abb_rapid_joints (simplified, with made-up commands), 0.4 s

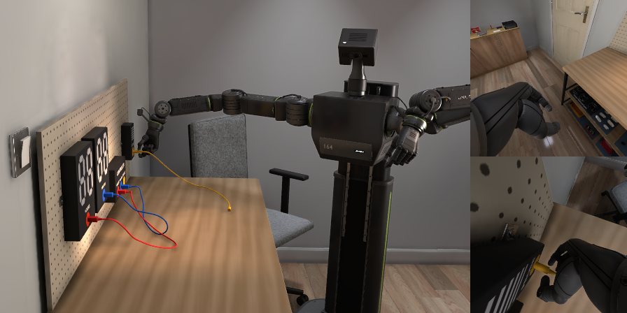R joints 82 100 -91 57 112 -60 118, 356 -761 144, 88 8 -46, -42 -28 -86, 12, tips 13 22 90, 15 55 92, 5 37 57, -9 34 50, -18 34 46. L joints -2 113 17 133 99 -54 91, 419 232 281, 1 -55 -84, -87 -41 26, 13, tips 12 -21 104, 13 -57 105, 6 -36 62, -8 -34 55, -18 -32 50. Torso joints 677. Base. Camera 1900 645 654, -82 -51 -24, -53 85 3
T_ROB_R: MoveAbsJ [82.2,100.0,-91.3,57.5,111.6,-59.8,117.6], v10, fine, tool0;
T_ROB_R: g_MoveTo 11.7;
T_ROB_R: Set_thumb [13.5,21.6,90.5];
T_ROB_R: Set_index [14.6,55.4,91.8];
T_ROB_R: Set_middle [5.4,36.5,56.7];
T_ROB_R: Set_ring [-8.7,34.2,49.6];
T_ROB_R: Set_little [-18.5,33.6,45.6];
T_ROB_L: MoveAbsJ [-2.3,113.2,17.1,132.9,98.8,-54.0,91.0], v10, fine, tool0;
T_ROB_L: g_MoveTo 12.6;
T_ROB_L: Set_thumb [12.2,-21.4,104.2];
T_ROB_L: Set_index [12.5,-57.1,105.3];
T_ROB_L: Set_middle [5.7,-36.1,62.3];
T_ROB_L: Set_ring [-8.4,-33.9,55.3];
T_ROB_L: Set_little [-18.0,-32.3,49.5];
Set_torso [676.6];
Set_base [0.0,0.0,0.0];

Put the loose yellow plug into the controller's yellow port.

T_ROB_R: MoveAbsJ [81.9,102.1,-91.1,61.3,110.9,-59.2,119.3], v40, fine, tool0;
T_ROB_R: g_MoveTo 9.4;
T_ROB_R: Set_thumb [14.5,23.4,90.1];
T_ROB_R: Set_index [14.1,55.6,91.7];
T_ROB_R: Set_middle [5.4,36.1,61.6];
T_ROB_R: Set_ring [-8.7,33.9,54.9];
T_ROB_R: Set_little [-17.5,33.3,47.4];
T_ROB_L: MoveAbsJ [-2.4,113.2,17.1,132.9,98.8,-53.9,91.0], v10, fine, tool0;
T_ROB_L: g_MoveTo 12.7;
T_ROB_L: Set_thumb [12.4,-21.8,105.1];
T_ROB_L: Set_index [12.2,-56.7,105.4];
T_ROB_L: Set_ring [-8.5,-34.7,54.8];
T_ROB_L: Set_little [-17.6,-32.3,49.0];
Set_base [0.1,0.2,0.0];
